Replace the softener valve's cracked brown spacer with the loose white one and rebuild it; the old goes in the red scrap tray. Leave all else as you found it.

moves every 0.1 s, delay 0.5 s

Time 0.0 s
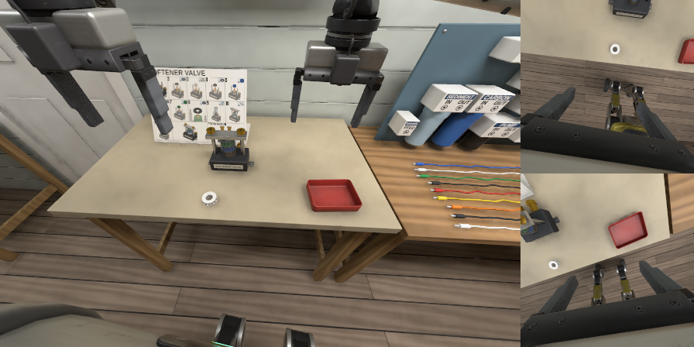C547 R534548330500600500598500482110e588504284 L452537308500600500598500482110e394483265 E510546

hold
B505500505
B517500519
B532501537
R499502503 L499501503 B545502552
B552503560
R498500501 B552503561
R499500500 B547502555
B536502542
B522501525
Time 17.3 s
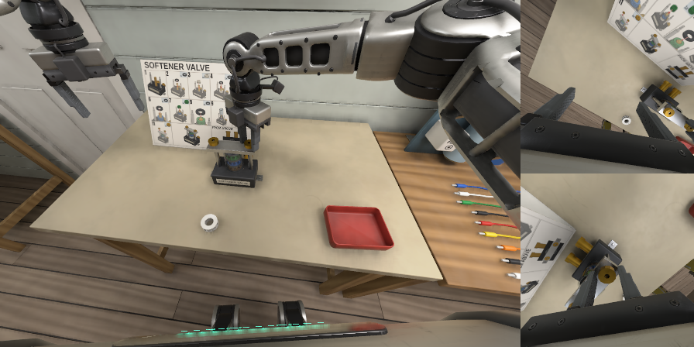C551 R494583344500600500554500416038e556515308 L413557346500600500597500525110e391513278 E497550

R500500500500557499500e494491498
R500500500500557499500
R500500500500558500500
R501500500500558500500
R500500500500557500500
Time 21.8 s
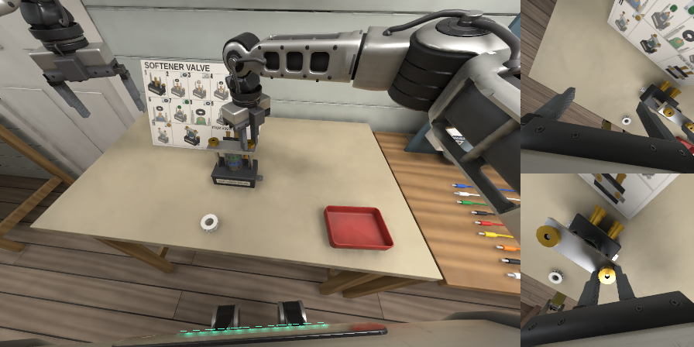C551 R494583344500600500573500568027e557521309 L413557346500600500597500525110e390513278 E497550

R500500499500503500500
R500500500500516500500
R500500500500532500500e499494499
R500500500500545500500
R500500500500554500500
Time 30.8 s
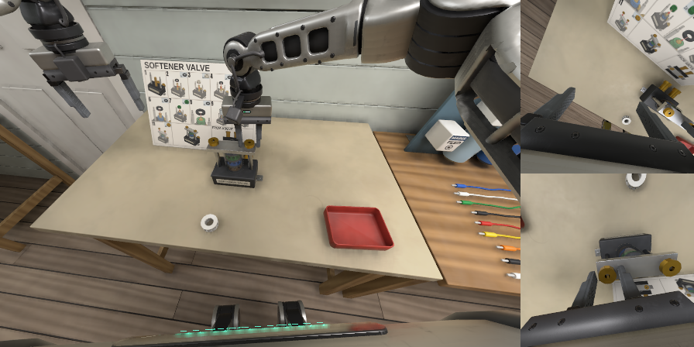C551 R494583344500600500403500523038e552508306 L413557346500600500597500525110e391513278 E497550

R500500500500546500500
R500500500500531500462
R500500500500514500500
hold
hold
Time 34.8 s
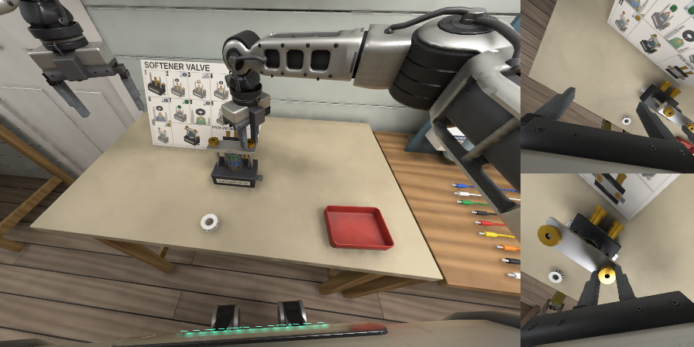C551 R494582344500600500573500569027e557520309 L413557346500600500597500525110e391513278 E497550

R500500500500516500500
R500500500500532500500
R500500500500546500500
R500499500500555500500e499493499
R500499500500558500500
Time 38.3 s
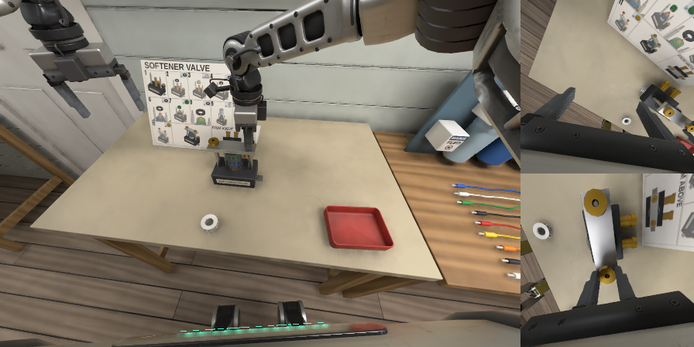C551 R494582344500600500503500600027e549502304 L413558346500600500597500525110e390513278 E497550

R500500500500441500500
R500500500500441500500
R500500500500441500500
R500500500500441500500
R500500500500441500500
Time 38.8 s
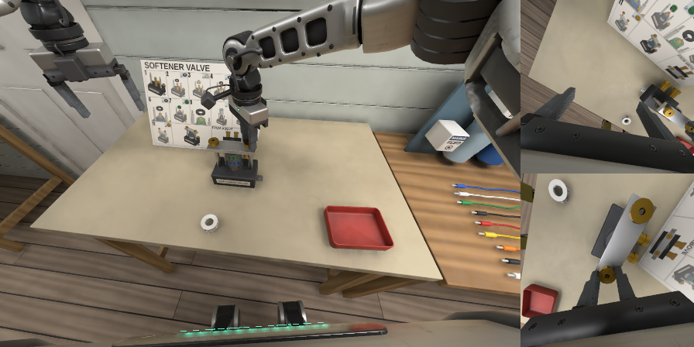C551 R494582344500600500430500571027e551506305 L413558346500600500597500525110e390513278 E497550

R500500500500441500500e503505501
R500500500500441500500
R500500500500440500500
R501500500500440500500
R501500500500441500500
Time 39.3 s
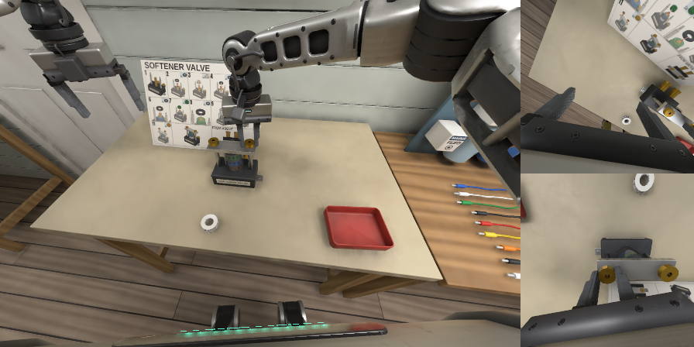C551 R494582344500600500405500468027e554511307 L413558346500600500597500525110e391513278 E497550

R501500501500441500500
R501500501500441500500
R501500501500441500500e500503501
R501500501500441500500
R501500501500441500500
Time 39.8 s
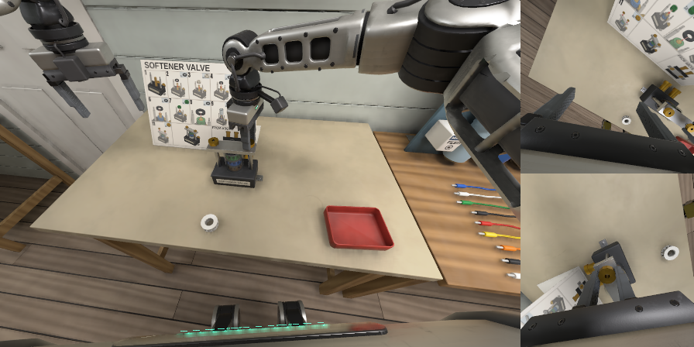C551 R494582344500600500488500401027e556515308 L413557346500600500597500525110e391513278 E497550

R501500501500441500500
R501500501500443500500
R500500501500453500500
R500499501500466500500
R500498501500482500500
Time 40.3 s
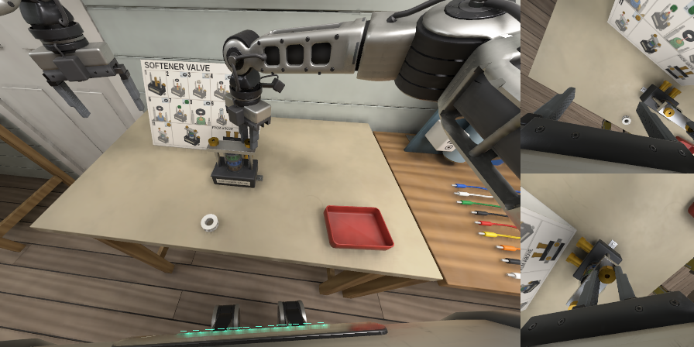C551 R494582344500600500584500446027e556517308 L413557346500600500597500525110e391513278 E497550

R500496501
R500495501
R500494500501500500500
hold
hold
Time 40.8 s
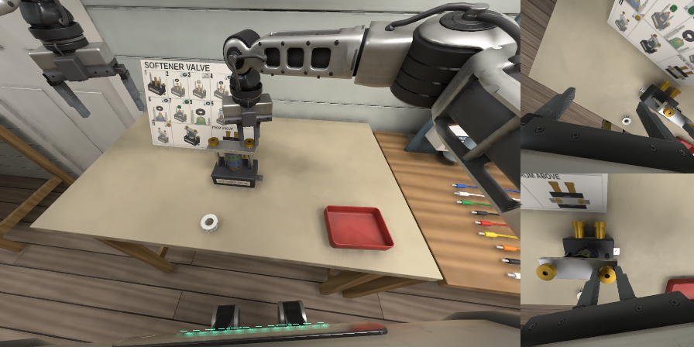C551 R494581344500600499598500518027e557520309 L413557346500600500597500525110e391513278 E497550

hold
R500500500
R500499500 L502500500500501500460
R500493500 L510502500500504500460
R501488498 L521505500500508500460
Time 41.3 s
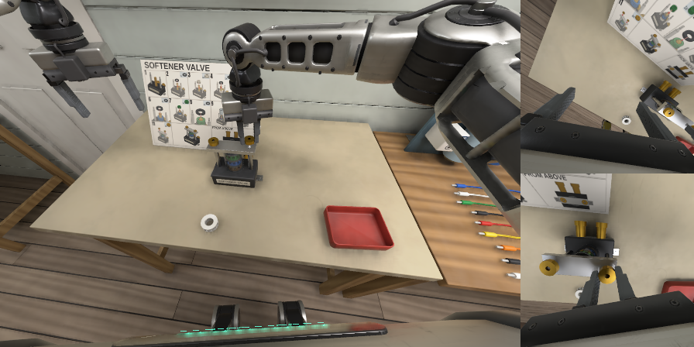C551 R494580344500600500598500518027e557518308 L413557346500600500597500525110e391513278 E497550

R506487490 L537507501500514500476
R513490479 L551508501500520500500
R521499467e532489495 L559508501500523500500
R527509459499500499500 L560508502500523500500
R529516456 L560509502500523500500
R528521456 L560511502500523499500
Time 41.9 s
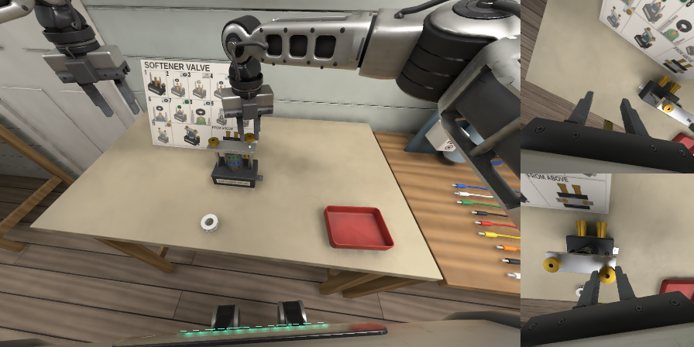C551 R495576342500600500598500518027e559516308 L423559346500600500599500513046e393514281 E497550

R527526457 L555515501500522499500e532502520
R526530459 L546519501500519500500
R524534462 L527521500500512500500
R521538466 L509519500500506499500
R518544471 L499512500
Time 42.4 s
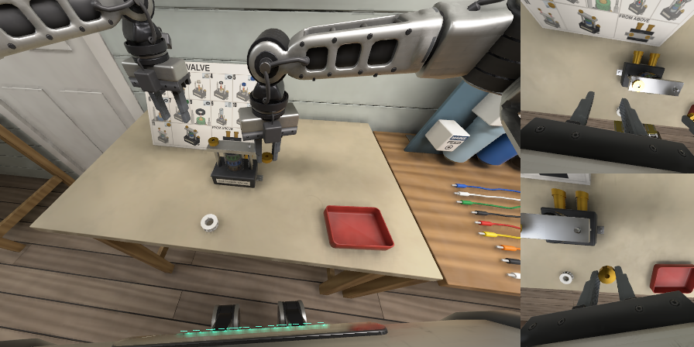C551 R508581321500600500598500518027e578514304 L455564347500600500595500469046e408515293 E497550

R515547476e506523499
R509544486 L500501500
R502537496
R500526500
R500515500
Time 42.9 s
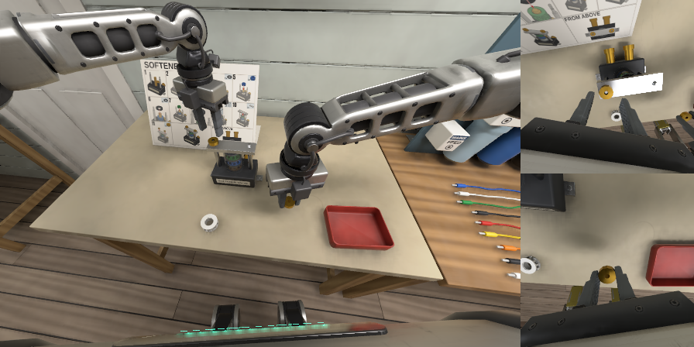C551 R521601301500600500598500518027e589523301 L468574347500600500587500450046e416518298 E497550

R500506500 L500499500
hold
hold
R500502500500500500518
hold
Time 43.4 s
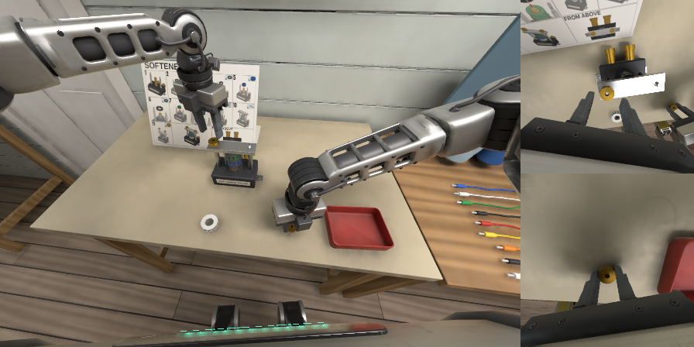C551 R523618297501600500598500518027e588533302 L468574347500600500587500451046e415518297 E497550

R500501500
hold
R500498500 L500501500
R500491500 L500506500
R500484500500501500512 L500512500
R500481501500508500500 L499516500
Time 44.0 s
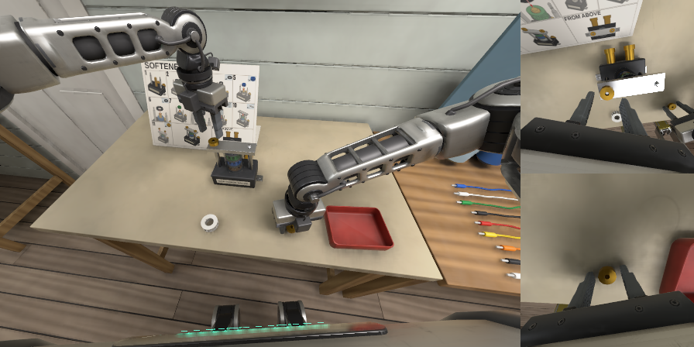C551 R523619297500600500598500518045e588534302 L468574347500600500587500451046e415518297 E497550

R500481500500518500500 L499518500
R501480500500533500500 L500514500
R503479500500545500500e508491496 L501509500e500504500
R504478499500551500500e509491495 L501504500
R504478500500552500500e507492495 L500502500500500501460
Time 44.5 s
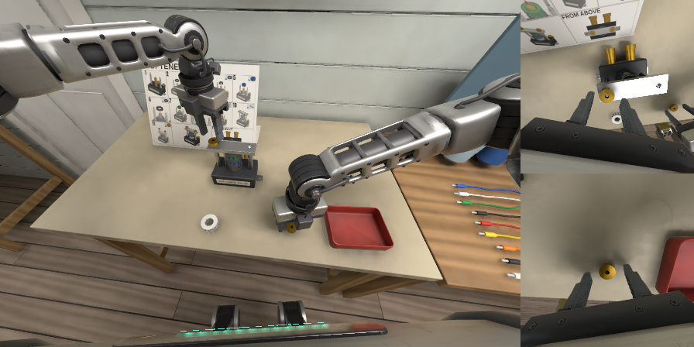C551 R523613297500600500599500513057e589531302 L468579347500600500587500451046e415521298 E497550

R504478500500552500500e508490495 L500500500500500501460
R504478500500552500500 L500500500500500500460
R504479499500552500500 L500501500500500500490
R504480499500549500500 L500501500500500500490
R503484500500538500500 L500501500500500500490
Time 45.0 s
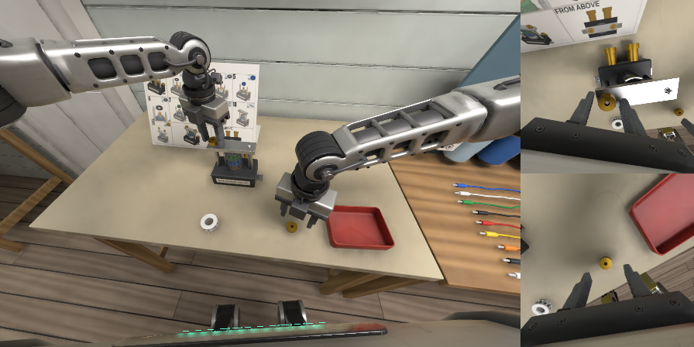C551 R524601297500600500578500437057e594525299 L468582347500600500587500451044e415522298 E497550

R502490500500525500500
R501495500500513499500
hold
R500500500500500500500
hold
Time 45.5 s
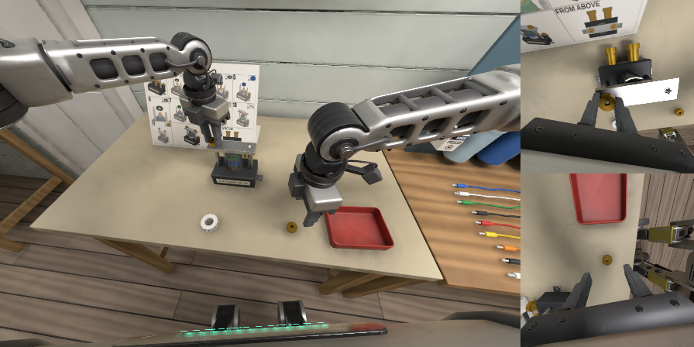C551 R526590297500600500499500400057e598522296 L468583347500600500587500451027e415522298 E497550

hold
hold
hold
hold
R500501500
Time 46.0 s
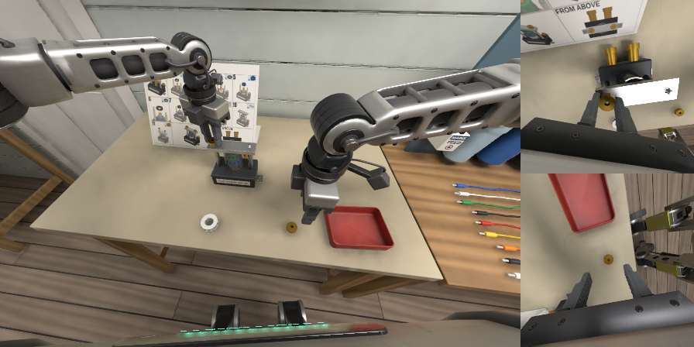C551 R527589297500600500488500401057e598521296 L468583347500600500587500451027e416522298 E497550

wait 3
L500501500500484500500
L500501500500466500500
L500501500500452500500
L500501500500444500500
L500501500500441500500
L501501500500440500500
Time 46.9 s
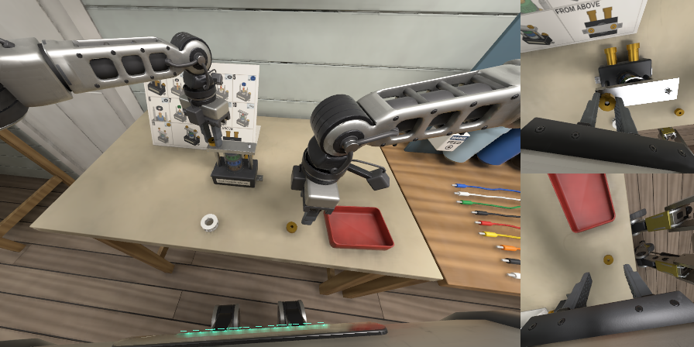C551 R527589297500600500488500401057e598521296 L468583347500600500588500453027e416522298 E497550

L501501500500440500500e500494499
L501501500500440500500
R500501500 L501501500500441500500
L501501500500441500500
L501501501500441500500
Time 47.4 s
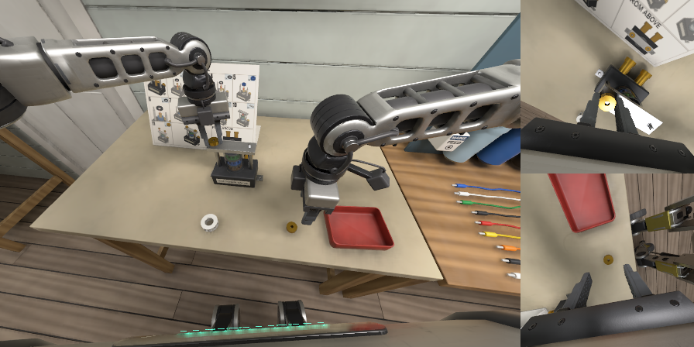C551 R527589297500600500488500401057e598521296 L468583347500600500589500546027e415522298 E497550

L501501501500441501500
L501501501500440500500
L501501501500440500500e503492500
L501501502500441500500
L501501502500441500500
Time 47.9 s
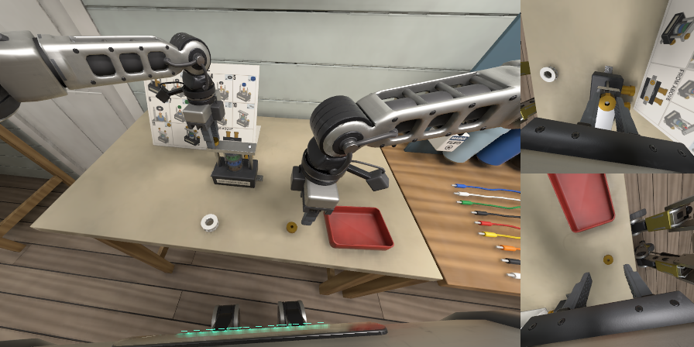C551 R527589297500600500488500401057e598521296 L468583347500600500497500600027e416520298 E497550

L501501502500440500500
L501501502500440500500
L500501502500441500500
L500501502500441500500
L500501502500441500500
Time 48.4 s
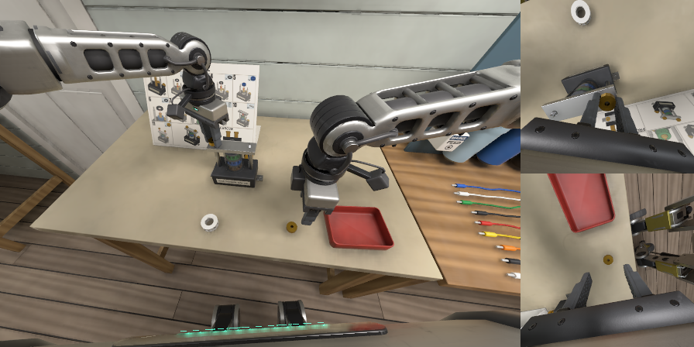C550 R527589297500600500488500401057e598521296 L468583347500600500409500541027e416516298 E497550

L500501502500441500500e504492500
L499501502500440500500
L499501501500441500500
L499501501500449500500
L499501501500459500500
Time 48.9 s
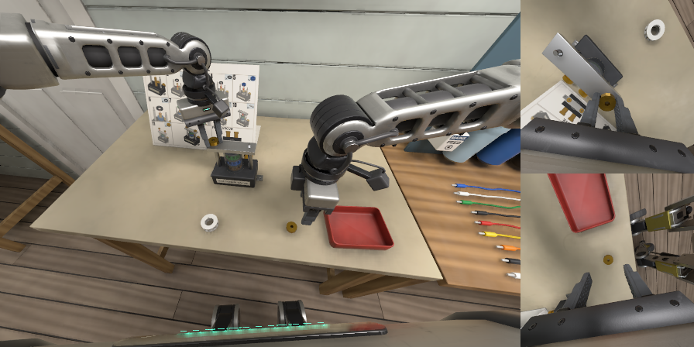C551 R527589297500600500488500401057e598521296 L468583347500600500423500436027e417514298 E497550

L499501501500476500500
hold
hold
hold
L499501501500500500511
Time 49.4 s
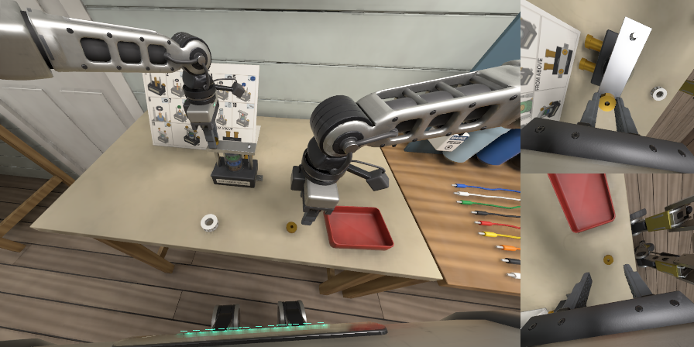C551 R527589297500600500488500401057e598521296 L468583347500600500516500401027e418511297 E497550

hold
hold
hold
L501499500500509500500
L500500500500524500500
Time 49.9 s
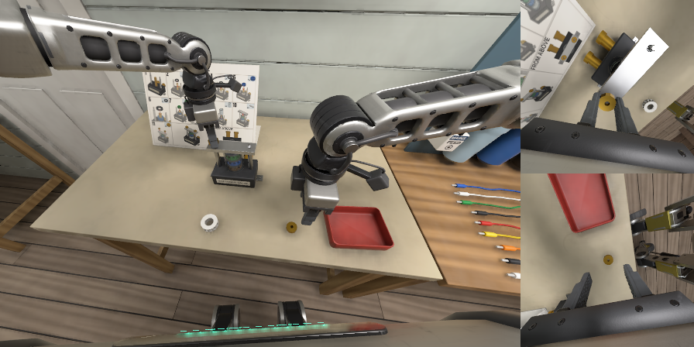C551 R527589297500600500488500401057e598521296 L468583347500600500530500404027e419511297 E497550

L500500500500539500500
L500500499500551500500
L500500500500557500500
L500500500500559500500
L500500500500559500500e500503501
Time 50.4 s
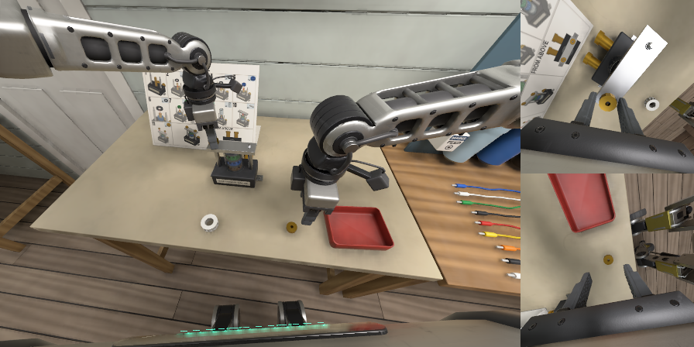C551 R527589297500600500488500401057e598521296 L468583347500600500513500401038e418511297 E497550

L501500500500559500500
L501500500500559500500
L500500500500559500500
L500500500500559500500
L500500500500559500500
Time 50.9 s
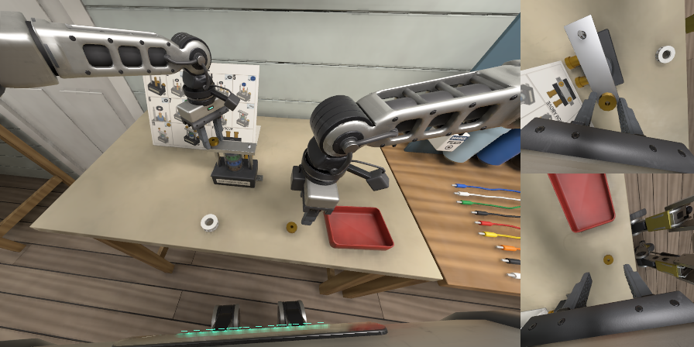C551 R527589297500600500488500401057e598521296 L468583347500600500421500439038e417515298 E497550

L500500500500559500500
L500500500500559500500e499503500
L500500500500560499500
L500500500500560500500
L500501500500559500500
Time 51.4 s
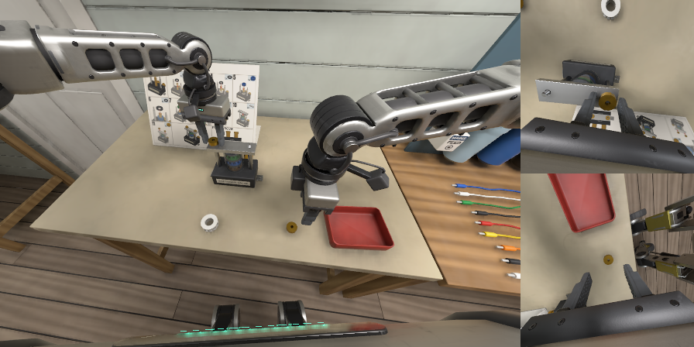C551 R527589297500600500488500401057e598521296 L468583347500600500410500544038e417518298 E497550

L500500500500559500500
L499500500500559500500e500499500
L500500500500559500500
L501500500500559500500
L500500500500559500500
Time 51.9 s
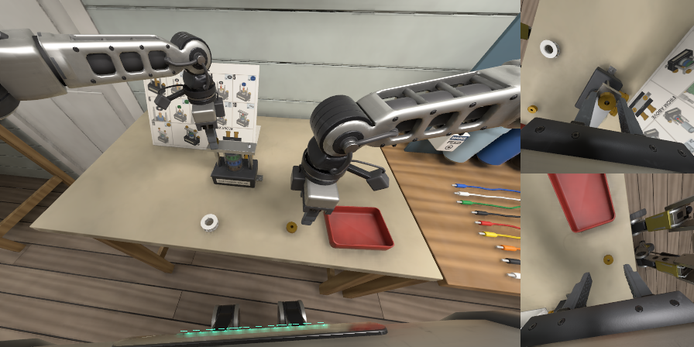C551 R527589297500600500488500401057e598521296 L468583347500600500501500600038e416520298 E497550

L499500500500559500500
L500500500500559500500
L500500500500555500500
L500500500500546500500
L500500500500531500462
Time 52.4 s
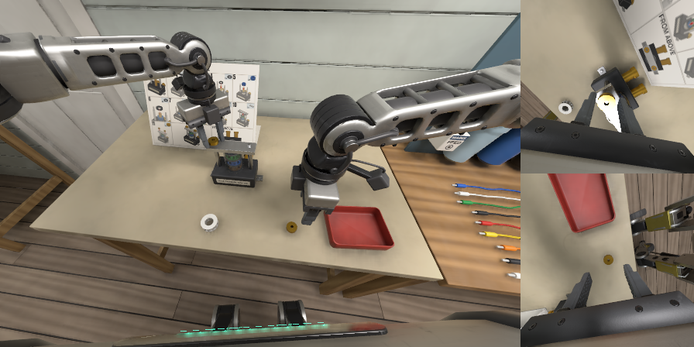C551 R527589297500600500488500401057e598521296 L468583347500600500590500543038e415521298 E497550

L500500500500514501500
hold
hold
L500500500500490500500
L500500500500474500500
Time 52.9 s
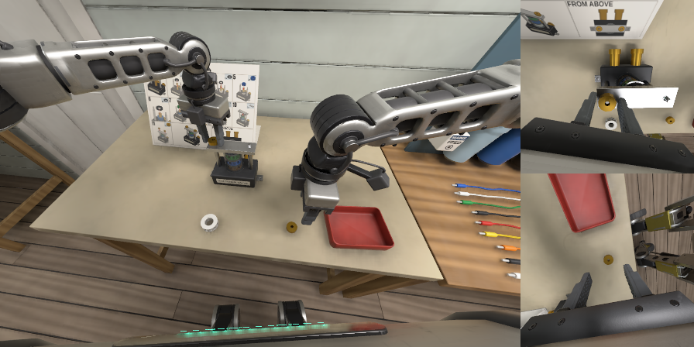C551 R527589297500600500488500401057e598521296 L468582347500600500590500456029e415523298 E497550

L500500500500459500500e501494500
L500500500500448500500
L500500500500443500500
L500500500500441500500
L500500500500441500500
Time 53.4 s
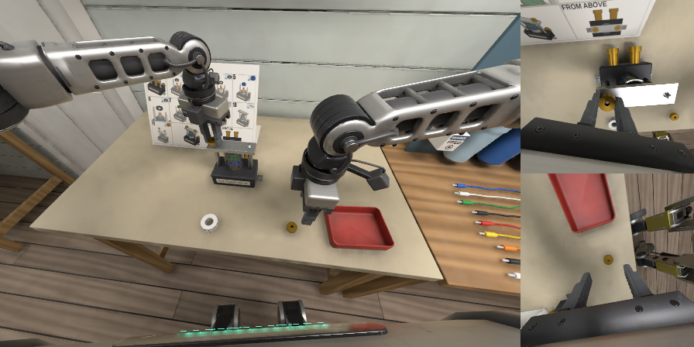C551 R527589297500600500488500401057e598521296 L468582347500600500595500470027e415523298 E497550

L501500500500441500500
L501500500500441500500
L501500500500441500500e502494500
L501500500500441500500
L501500501500441500500
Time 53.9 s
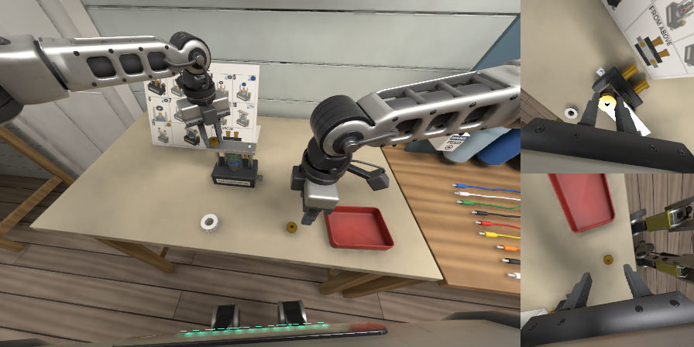C551 R527589297500600500488500401057e598521296 L468583347500600500574500568027e415521298 E497550

L501500501500441500500
L501500501500440500500
L501500501500440500500e502495500
L501500501500441500500
L501500501500441500500
